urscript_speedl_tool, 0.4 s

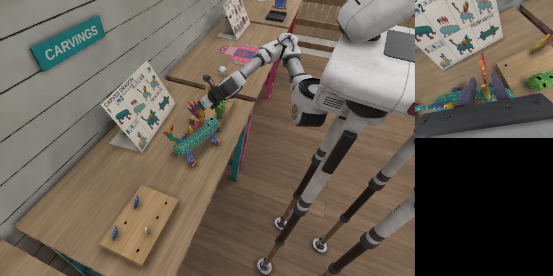R -27 717 902, -54 75 40, 59 0 81, 34. Base. Camera 933, 1 72 69, 100 -2 0

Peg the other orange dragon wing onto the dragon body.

speedl(in_tool([0.086, 0.049, -0.022, 0.48, -0.02, -0.49]), a=5)
rq_move(176)
set_base([0.000, 0.000, 0.000])
